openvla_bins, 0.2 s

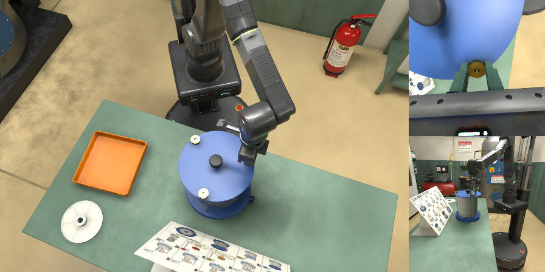R 135 64 1001, 6 45 89, 33 -85 41, 27. Base. Camera 1170, -6 -45 -89

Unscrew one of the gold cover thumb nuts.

128 128 128 124 87 45 32 128 128 128
